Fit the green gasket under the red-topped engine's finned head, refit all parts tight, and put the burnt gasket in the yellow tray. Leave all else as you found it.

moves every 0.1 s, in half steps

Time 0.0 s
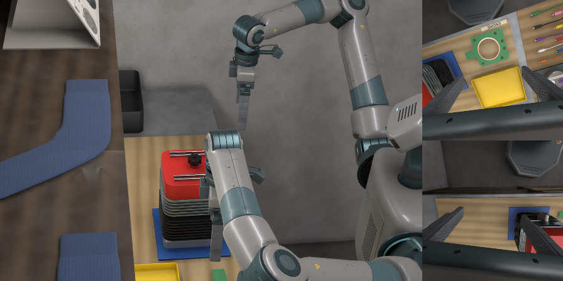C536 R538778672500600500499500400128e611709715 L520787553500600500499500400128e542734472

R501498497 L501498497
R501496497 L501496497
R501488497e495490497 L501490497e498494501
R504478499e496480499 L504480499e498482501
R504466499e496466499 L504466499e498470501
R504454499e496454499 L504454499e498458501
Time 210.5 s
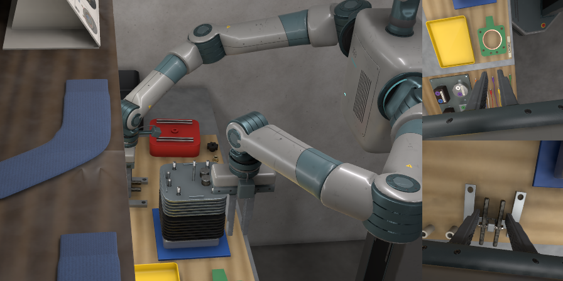C536 R458841659500600500506500400058e514744717 L530766537500600500599500515022e592693479

R504448501 L493500535508500501500
R512402498500506498500 L484502562514500502500
R527368494501516492500 L476506587522500503500
R549340485499532482500 L468508614530500505500e448508522
R566326476496550471504e485418518 L461508634540500506500e444514524
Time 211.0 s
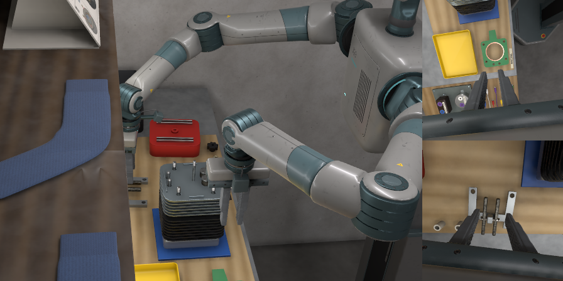C536 R461824658503600500499500400058e512735721 L527768548499600510599500515025e587694481

R582324468492574460500 L457508647549500508500e453526519
R591328459486596449500 L454506655557500509500e455540519
R603344451475614441500 L455506659561500509500e457552518
R612364440463624440500 L453502659563500510500e459562516
R626394432454626444500 L456502657559500509500e452562523
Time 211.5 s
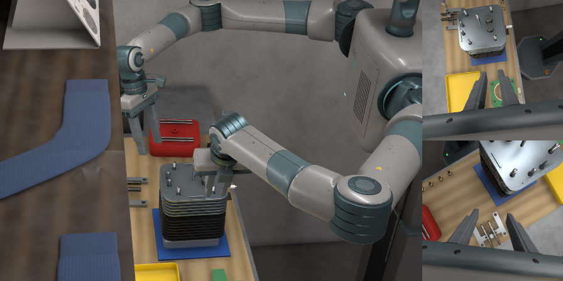C536 R475796650525596483448498414062e513725731 L519769574495592540599499515025e578701485

R635420428448620454500 L457500651553500510500
R641444425451606466500 L461502636543498509500
R641460427455588475500 L466502616535498507500
R623472438464564482500 L474500587526498504500
R596480452474542488500e540518553 L482500562518500503500
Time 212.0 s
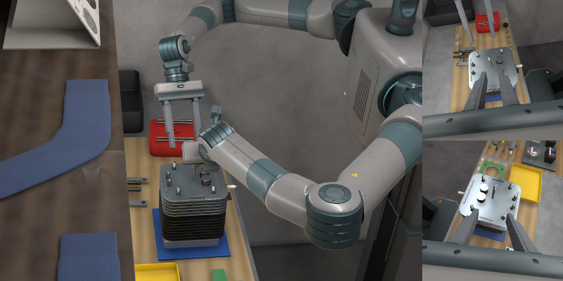C536 R502782636515576437403499475062e527731756 L510770602490574567599500515025e569711490

R559486469483524493500 L491500535
L495500517
hold
hold
hold
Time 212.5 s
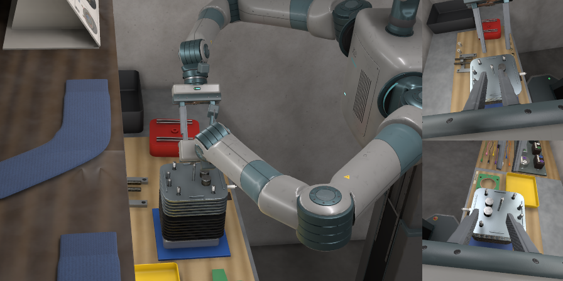C536 R509781632511571430401500485062e530732760 L508770607490571570599500514025e566713492

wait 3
L504500499
R504500499 L505500497
hold
hold
R502498498
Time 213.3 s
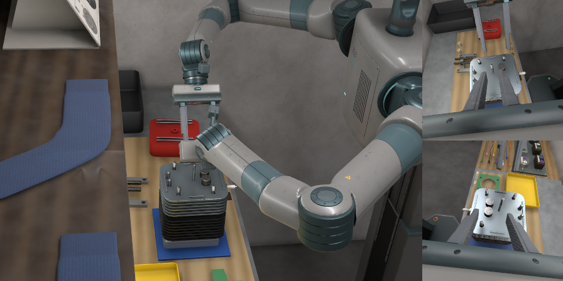C536 R510781632511571430401500485062e530732760 L509770606490571570599500515025e567713492

hold
hold
R504510486 L500512516
R506524473 L495524530502498502500
R509540457 L493540545
R508548449 L492550553
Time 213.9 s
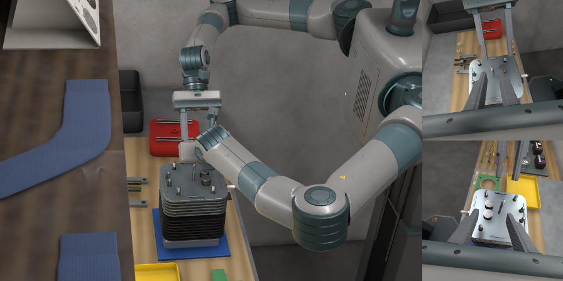C536 R510785627511571430401501485062e528734757 L508774611489570570599500515025e564714494

R510554445 L493554558
R510552445 L493554556
R511544455 L497546548
R509532465 L498534538
R507520479 L501520522
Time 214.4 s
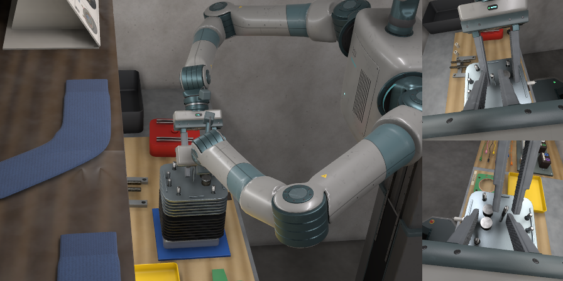C536 R511794618511571430401501485062e525740748 L506784620489570570599500515025e557719501

L502510512
hold
hold
hold
R502498500498500500460 L502498500500500500475
R502498500498500500460
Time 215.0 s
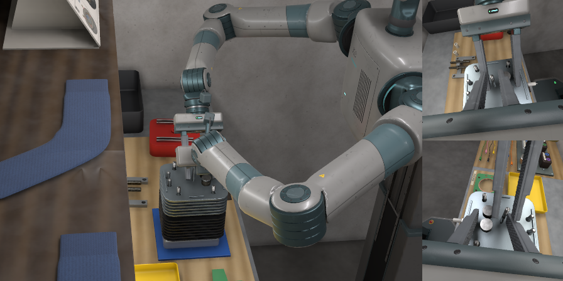C536 R512795617511571430401500485060e524741747 L506785621489570570599500515016e556720502

R502498500500500500460
R502498500500500502490
R502498500500500500490
R502498500500500500490
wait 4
R502488500 L504490501
R502480500 L504480501
R502466500 L504468501
R502452500 L504454501
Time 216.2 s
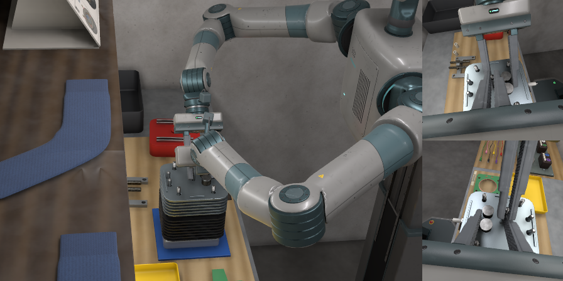C536 R512794617511571430401501485049e524741747 L506784621489570570599499516007e556720502

R502438500 L504438501
R504430501 L508432501
R504422503 L506422499
R502420502 L504420499
R502422502 L504420499
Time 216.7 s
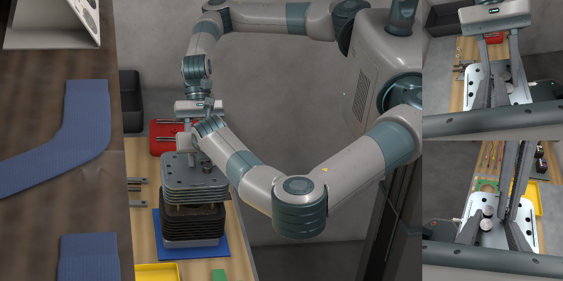C536 R512784617511571430401501485049e523736748 L506774621489571570599500516007e556714501

R502424502 L504424499
R502426500 L504426499
R502428500 L504428499
R502436500 L504436499
R502446500 L504446499
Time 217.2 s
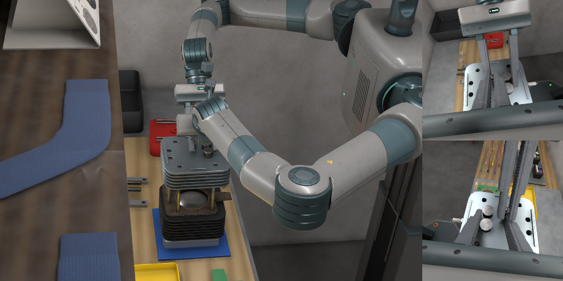C536 R512771617511571430401501485049e521729748 L506761621489571570599500516007e557708501

R502462502 L506462499
hold
hold
hold
hold
R502492516 L504492515
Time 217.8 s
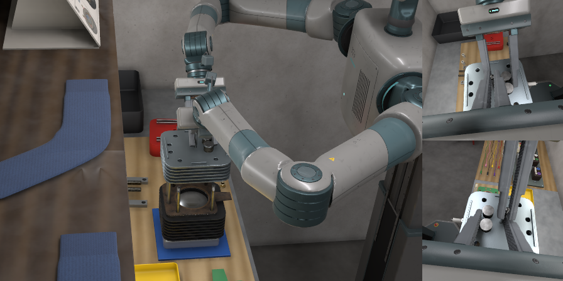C536 R512767617511571430401501485049e521727748 L506757621489571570599500516007e557706501

R499492534 L501494531
R495492560498502502500 L497494558500502502500
R490490581 L494494578
R487490597498504502500 L489494595
R488490605 L490494604500502502500
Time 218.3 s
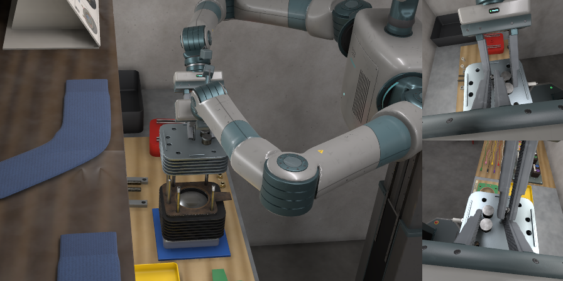C536 R510767628510571430401500485049e527728757 L504757631489571570599500515007e550705508

R487490609500504500500 L490494606502504502500
R488490607500504500500 L490492606
R488488607500504500500 L490492604502504502500
R488490607498504500500 L490494604e447496597
R488494607498504500500e565494565 L490496606500504502500e448498601
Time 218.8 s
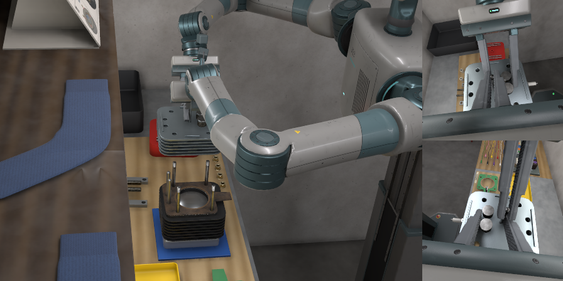C536 R507767649509571430401500487049e539727772 L501757652491571570599500513007e538704525

R488500607498504500500e566494561 L490504604e452504602
R486510603500504500500e562492554 L489514599500504502500e456512599
R487524597500504500500e560498546 L489528595e463522597
R491542588500506500500e555506539 L493546584502504502500e467536586
R490556579e548508532 L494560576e471546583
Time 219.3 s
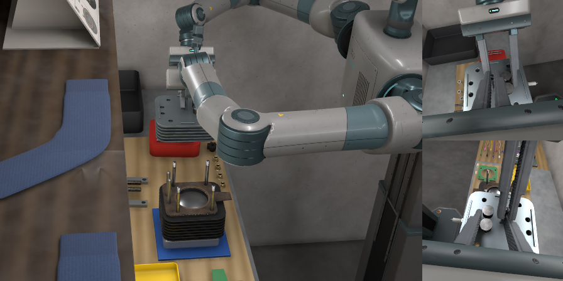C536 R504772668508570429401500489049e552726783 L498762672492571570599500511007e530706544

R492570568 L496572566502504502500e477552571
R493578560500504500500 L497582556
R497586548500504500500 L499590544
R498590538500506500500 L501594535500504500500
R500594524 L503598523
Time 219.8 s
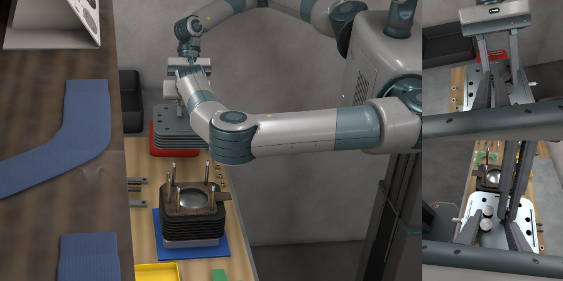C536 R502789680506571429400500491049e559730787 L496779684494571570600500509007e527717556

R502596516 L504600513
R503598509500504500500 L505602505502502502500
R504600503 L506602499
R504598501 L507602497
R506596501e489542480 L507600497
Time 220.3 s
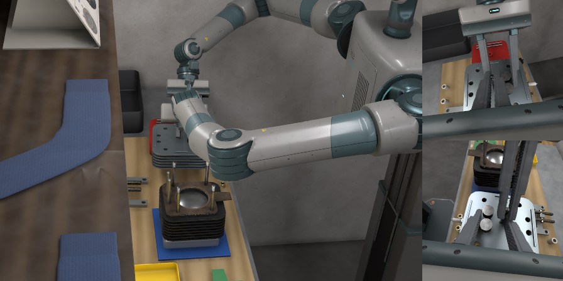C536 R501809682504570429400500494049e559738785 L496799686495571571600500507007e527732560

R506586501e487542478 L507590497500502500500
R506572501e489534480 L507576497
R506554501e491530482 L507558495
R504540499e492524487 L507542495500500502500
R504528501e492518489 L507530495
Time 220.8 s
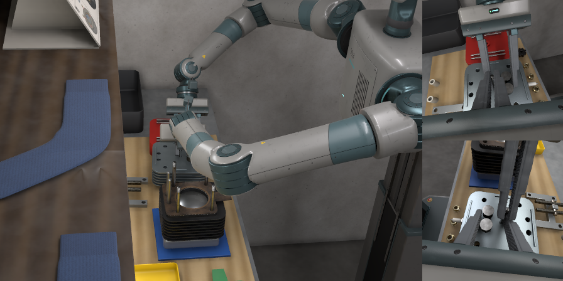C536 R501825682505570429400501494049e558744782 L496815686496571571600500506007e530743562

R504520501 L507522495
R504510501 L507514495
hold
hold
hold
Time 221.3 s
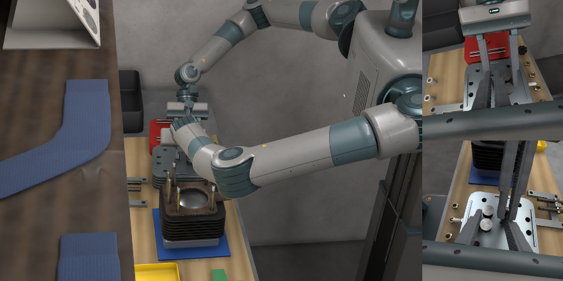C536 R501828682504570429400500494049e557746781 L496818686495570571600500507007e530745563

R502494500 L503492496500500500500
hold
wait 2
R502492500 L505490497
hold
hold
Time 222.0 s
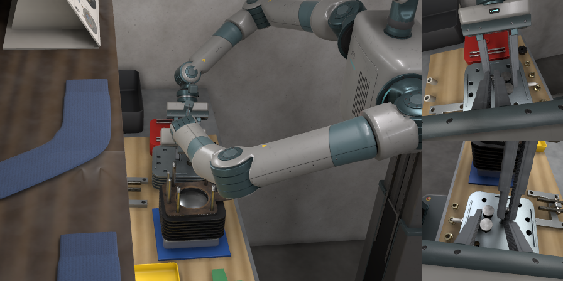C536 R501828682504570429400500494049e558746781 L496818686495570571600500507007e530745563

hold
R504492499
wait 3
R504496499500500500514 L504496499500500500517
hold
L505500497500500500500
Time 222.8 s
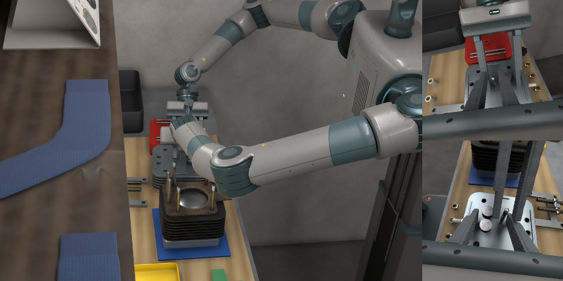C536 R502827682504570429400500494063e558745781 L496817686495570571600500507024e530744563

L505504497
hold
R500500498
hold
hold
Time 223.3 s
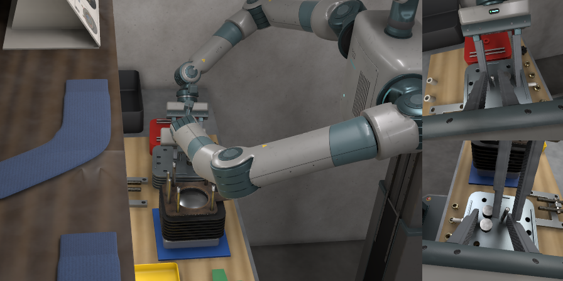C536 R502828682504570429400500494063e558746781 L496818686495570571600500507024e530745563

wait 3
R503496496 L503498496
hold
L505496497500500502500
hold
hold
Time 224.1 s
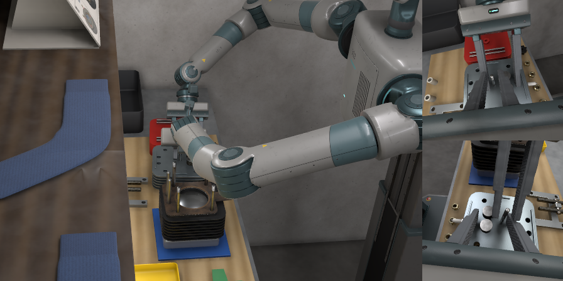C536 R502828681504570429400500494063e557746781 L496818686495570571600501507024e530744562

hold
hold
R502486514 L502488484
R499472530 L505474470
R499454548 L504442460496500499500
R499440557 L506408460492498499500
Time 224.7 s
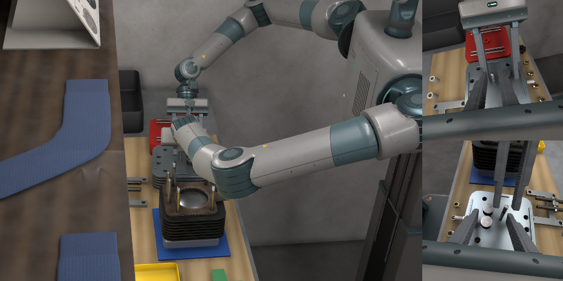C536 R501825685504570429400500494063e559743783 L496815683495571570600501507024e530742559

R498430564 L509382467484498500500
R500428565 L513372468476498498500
R499434561 L527380454466498497500
R498444550e516478515 L545394432458496496540e490346502
R501462533e512478512 L566414401450494494540
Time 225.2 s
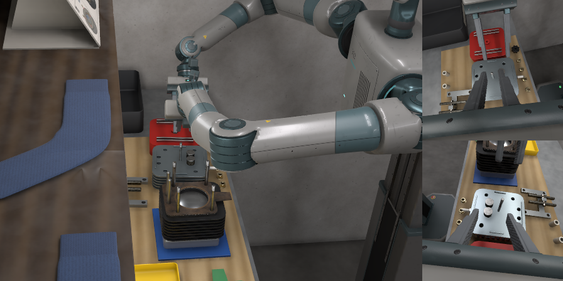C536 R501813697504570429400500494063e565736789 L499793675495581558600501508039e527718556

L582430373446494496540
L594442353442494493521
L597452341442494493500
L593464332445494491500e529390470
L583478329449496492500
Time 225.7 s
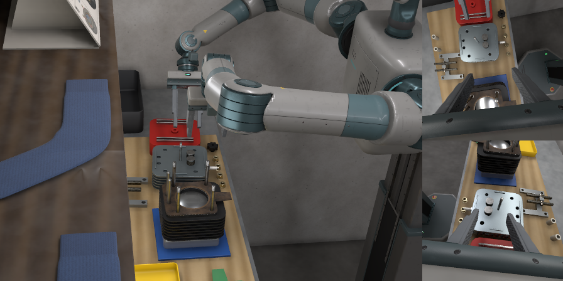C536 R501810699504570429400500494063e566734790 L516781649496597526599501512085e530691551

L566502334455496493500
L551524352462496494500
L533544392473498494500
L521550430481498495500
L511540465
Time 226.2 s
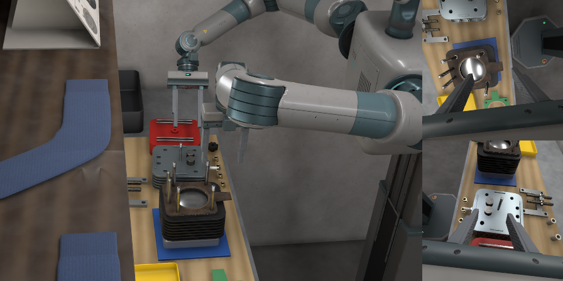C536 R501810699504570429400500494063e566734790 L525785623499600503599501514085e534685544

L506522485494500499500
hold
hold
hold
hold
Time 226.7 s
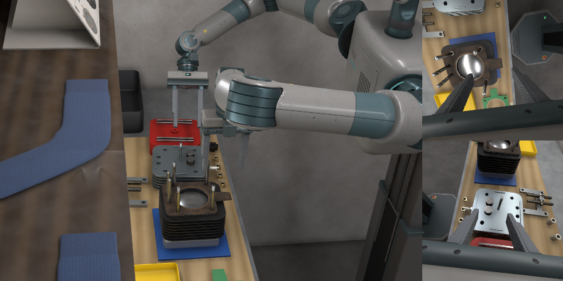C536 R501810700504570429400500494063e566734790 L525788622499600500599501514085e533686544

hold
hold
L502500500
hold
hold
L502500498
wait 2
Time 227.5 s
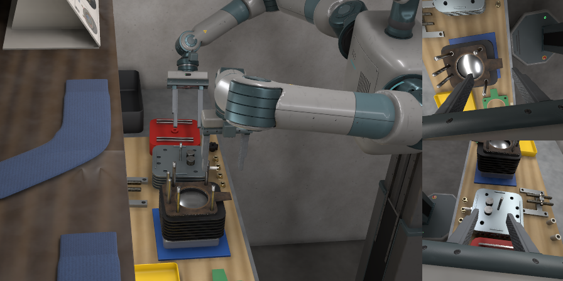C536 R500810700504570429400500494063e566734790 L525788622499600500599501514085e533686544

L502518498
L502540498e490526511
L502570498e484548512
L502592498500498500500e481562517
L502604498e481570521
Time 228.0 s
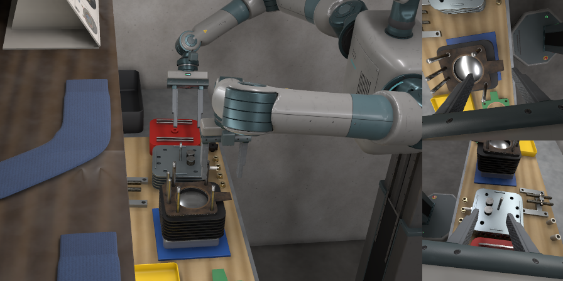C536 R500810700504570429400500494063e566734790 L525797622500600500599500515085e531692546

L502602498e483574518
L502582498500500500500e487562516
R502496498 L504560499
L504534499
hold
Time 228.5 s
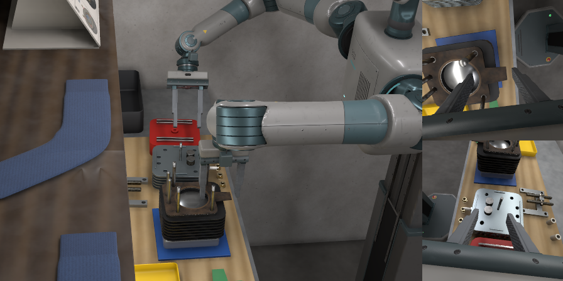C536 R500810700504570429400500494063e566734790 L525813622500600500599500515085e529702548

hold
hold
L502500498500500500474
hold
hold
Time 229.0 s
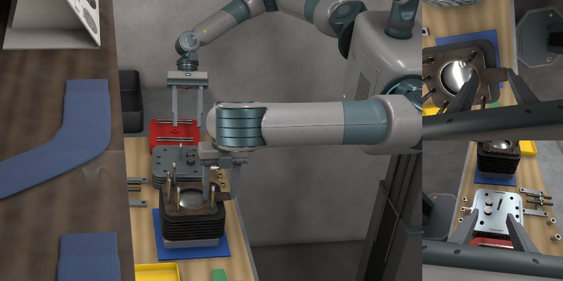C536 R500810700504570429400500494063e566734790 L524813622500600500599500515064e529703548

L506498499
hold
L506498499500500500495
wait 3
L506478499
L506456499
L506430499
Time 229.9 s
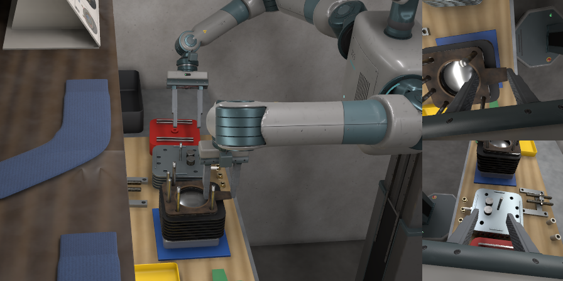C536 R500810700504570429400500494063e566734790 L525811622500600500599500515064e529702548

L502416498
L502410498
L502410498e514438488
L503408496e516436490
L501408496e518436489
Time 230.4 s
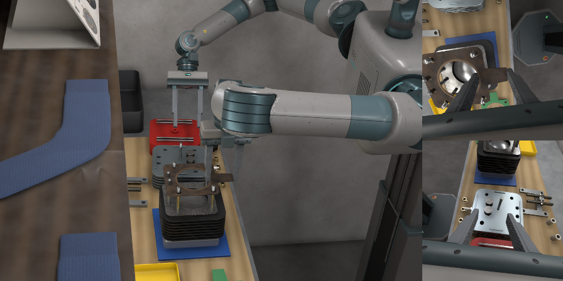C536 R500810700504570429400500494063e566734790 L525797622500600500599500515064e532690545

L494412487500498500500
L484422473500492500500
L458440443500484500500
L434464413500474500500
L414486388500462500500
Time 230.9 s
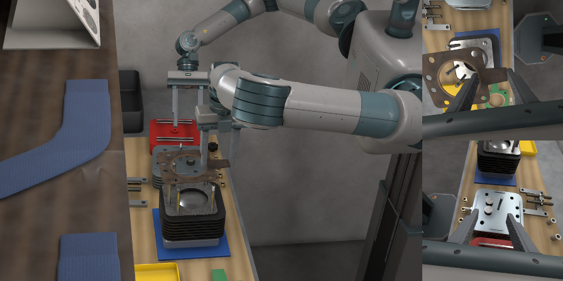C536 R501810700504570429400500494063e566734790 L520781615500600500598500522064e537682538

L404502376500450500500e532514422
L399510369500438502500e531518430
L397514369500430502500e528518439
L399514369498426502500
L399514369498424502500
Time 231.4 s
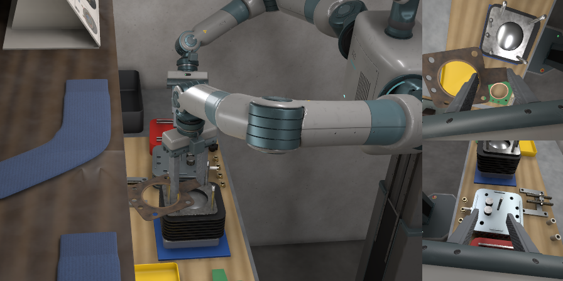C536 R500810699504570429400500494063e566734790 L500783591501600500581499558064e543685524

L402518372498422502500
L407526379498422502500
L417542394500422502500
L431564410498422502500
L450590434498424502500
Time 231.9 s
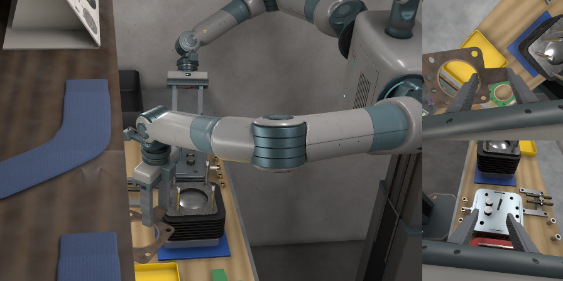C536 R500810699504570429400500494063e566734790 L482789569501600500541499591064e544692518

L469616455498426502500e477568517
L484638475497434504500e474578522
L494652487499442504500e471588528
L501654496500456502500e475594529
L502648498500466502500e477596533
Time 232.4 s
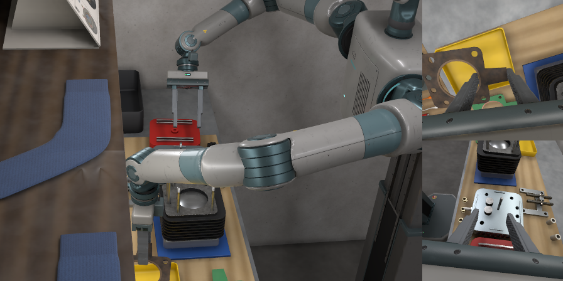C536 R500810700504570429400500494063e566734790 L478815564501600500499500600064e540707522

L502624498e483580530
L504594499500488502500e488568523
L504554499e491540517
L504526499e494524511
Le495512509
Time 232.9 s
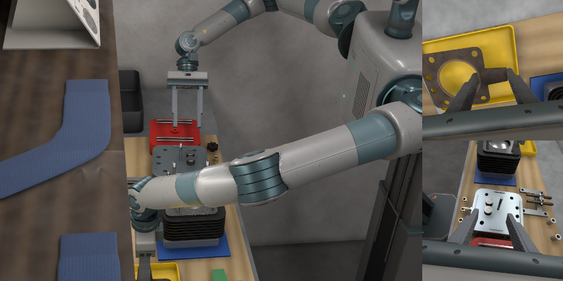C536 R500810699504570429400500494063e566734790 L478833563501600500489500599064e538718525

L502500498
hold
hold
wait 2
L504512499
L504528501
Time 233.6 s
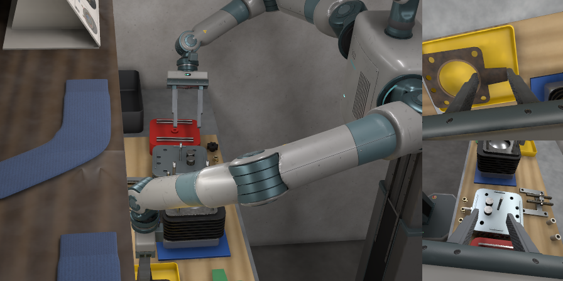C536 R500810700504570429400500494063e566734790 L478834563500600500489500599064e538718525

L506544501
L504552501
L504548499
L503536496
L504522499
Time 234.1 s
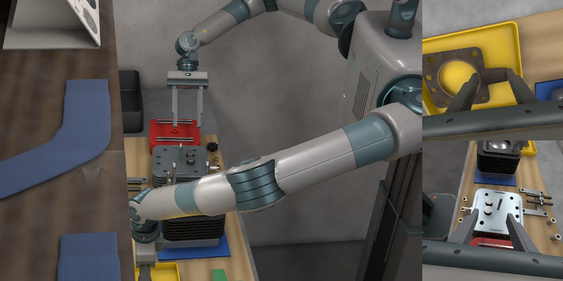C536 R500810700504570429400500494063e566734790 L478843564501600500490500599064e537725528

hold
hold
L502500498
hold
hold
hold
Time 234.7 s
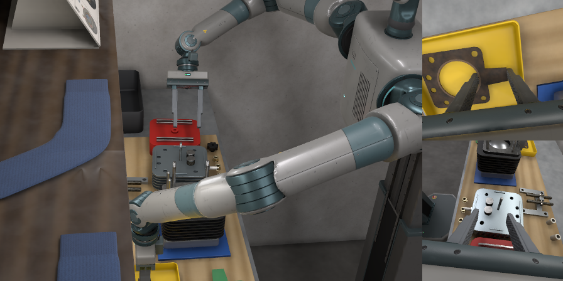C536 R500810700504570429400500494063e566734790 L478844564500600500489500599064e537726528

L504498499500500500510
L504498499500500500508
hold
L502498498
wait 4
L502480498
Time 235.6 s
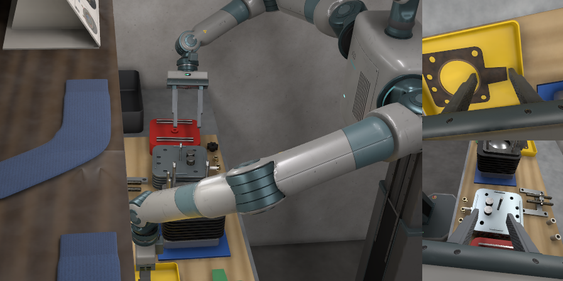C536 R500810700504570429400500494063e566734790 L478844564500600500489500599072e537726528

L504458499
L508430499
L518414501
L545410507e518438460
L577414514500500500514e531446444
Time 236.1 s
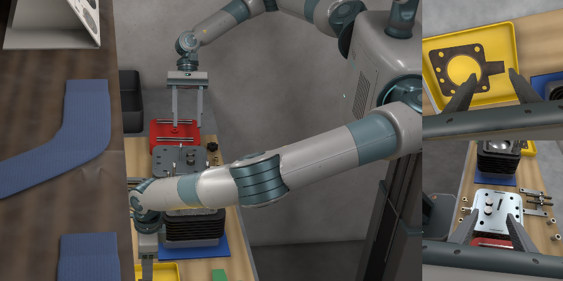C536 R500810699504570429400500494063e566734790 L480833564500600500489500599072e539717524

L612424521500498500500
L639436528
L659446533500496500500
L667458534500496498500e545484442
L659472533500496498500
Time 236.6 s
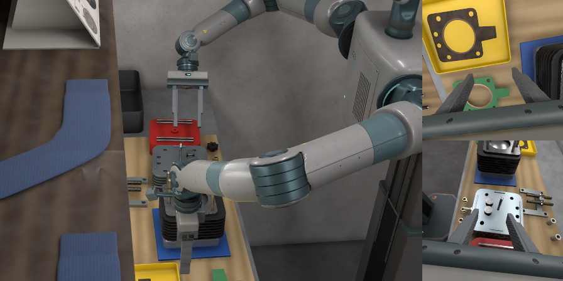C536 R501810699504570429400500494063e566734790 L505820569499600499488501599086e547707511

L643492528500496498500
L614524522
L585550515
L551562510500498498500
L526558504
